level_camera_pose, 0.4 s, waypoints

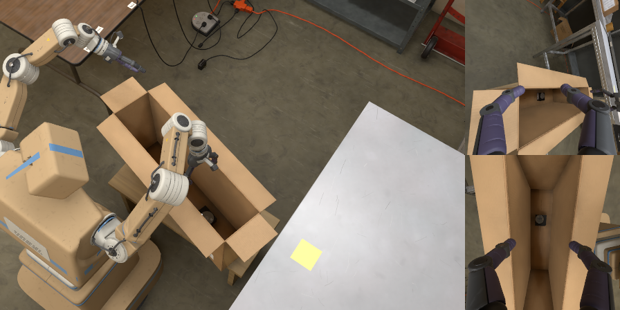R -37 1554 723, 7 99 -10, -76 -2 -65, 90, tips 0 -54 146, 0 53 147. L -288 1510 1128, 77 62 -15, 46 -71 -54, 60, tips 0 39 146, 0 -38 147. Camera 2411, 4 89 46, 100 -5 0
R491888431507599490424498435090t500500500i500500500 L428877532577562485546429446060t500500500i500500500

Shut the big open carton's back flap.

R491879431506599490424498435090t500499500 L428868532577562485546429446061t500501500i500500499
